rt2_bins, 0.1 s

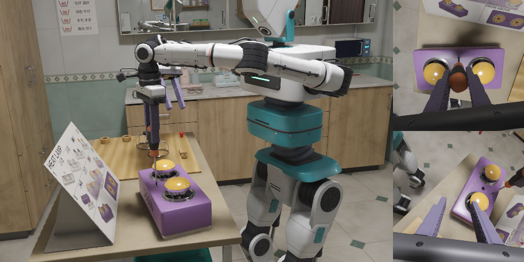R 408 -157 306, -1 57 -82, 97 21 14, 50. L 568 10 263, 2 0 -100, -2 -100 0, 31. Base. Camera 955 1045 625, -44 -85 -30, -88 47 -4

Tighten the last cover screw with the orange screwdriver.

0 128 128 128 128 128 128 156 128 128 128 128 128 86 254 128 128 128
